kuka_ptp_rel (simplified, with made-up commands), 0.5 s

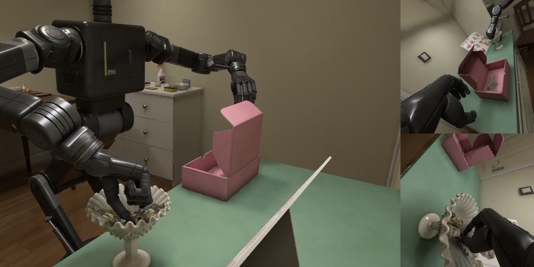R joints 53 72 -59 84 105 -40 -81, 540 -442 893, 48 -21 -85, 40 91 0, 0, tips 16 39 124, 16 56 125, 6 44 66, -10 41 59, -21 41 54. L joints 37 73 -35 118 94 -45 -19, 436 233 982, 19 -24 -95, -60 74 -31, 40, tips 15 -19 124, 21 -75 125, 4 -74 125, -12 -75 122, -28 -77 109. Torso joints 296. Base. Camera 883 -808 1209, -48 83 -29, 86 51 3

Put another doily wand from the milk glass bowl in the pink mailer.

R: PTP_REL {A1 -1.26, A2 3.70, A3 1.14, A4 6.37, A5 -5.13, A6 8.79, A7 0.94}
L: GRIP(40.2)
